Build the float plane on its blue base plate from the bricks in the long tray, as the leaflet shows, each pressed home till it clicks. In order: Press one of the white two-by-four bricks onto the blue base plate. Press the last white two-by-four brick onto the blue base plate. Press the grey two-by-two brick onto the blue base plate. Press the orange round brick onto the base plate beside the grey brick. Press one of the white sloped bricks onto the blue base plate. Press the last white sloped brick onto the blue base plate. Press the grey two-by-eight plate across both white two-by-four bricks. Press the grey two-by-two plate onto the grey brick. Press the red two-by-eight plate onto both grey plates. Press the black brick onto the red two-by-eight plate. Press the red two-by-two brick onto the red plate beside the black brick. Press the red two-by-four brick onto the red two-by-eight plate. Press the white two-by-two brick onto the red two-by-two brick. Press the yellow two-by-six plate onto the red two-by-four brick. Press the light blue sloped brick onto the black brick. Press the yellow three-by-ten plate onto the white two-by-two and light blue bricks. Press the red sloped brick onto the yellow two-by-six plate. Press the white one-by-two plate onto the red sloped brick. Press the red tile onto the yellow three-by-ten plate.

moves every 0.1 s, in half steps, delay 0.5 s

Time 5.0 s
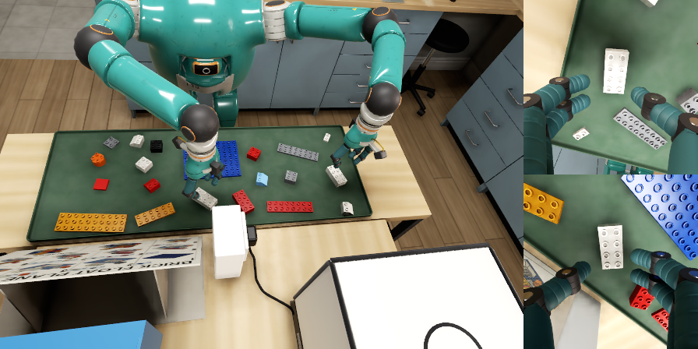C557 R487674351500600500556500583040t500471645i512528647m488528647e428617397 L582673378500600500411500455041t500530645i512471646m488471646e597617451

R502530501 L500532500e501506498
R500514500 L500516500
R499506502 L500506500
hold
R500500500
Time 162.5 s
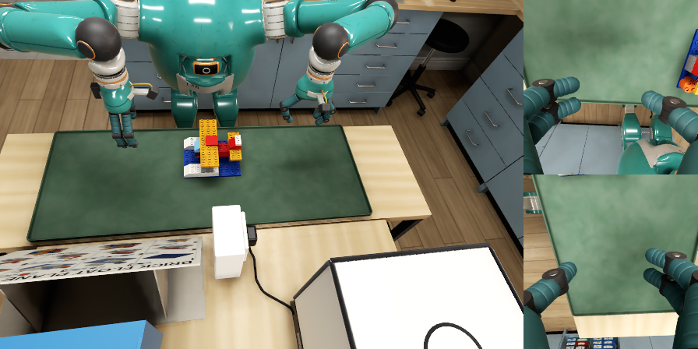C557 R442650373500600500513500401070t500456645i512543647m488542647e379615406 L548653394500600500401500486059t500539637i512463638m488463639e594609452

done
